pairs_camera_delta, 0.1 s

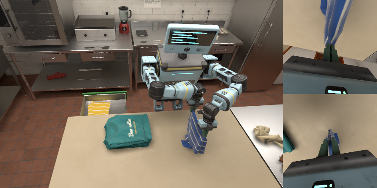R 390 124 1316, -2 75 66, 99 -9 13, 13. L 419 274 1143, 0 87 50, 99 -6 12, 3. Base. Camera 2004, 3 -75 -67

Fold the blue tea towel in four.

R: position x=-10 y=+9 z=+6 grip=-7 | L: position x=-9 y=+8 z=+6 rotation rx=+0.6 ry=-0.7 rz=-0.4 grip=-3 | base forward=+0 left=+0 turn_left=+0.0
